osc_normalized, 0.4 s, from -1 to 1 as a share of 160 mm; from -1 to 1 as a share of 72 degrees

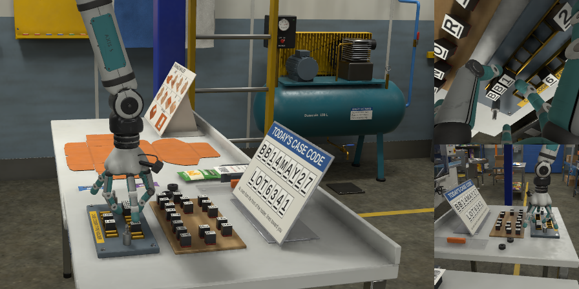R 512 -10 32, 1 0 -100, -92 39 -1, 93, tips 0 -24 147, 111 -36 130, 13 18 147, -69 95 129, -111 -36 130. Base. Camera 178 -1453 563, 35 90 -25, 93 -35 2

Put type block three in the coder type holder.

[0.085, -0.017, 0.129, 0.000, 0.000, 0.000, -0.19, 0.000, 0.000, 0.000, 0.000, 0.000, 0.000, 0.000, 0.000, 0.000, 0.000, 0.000, 0.000, 0.000, 0.000, 0.000, 0.000, 0.000, 0.000]
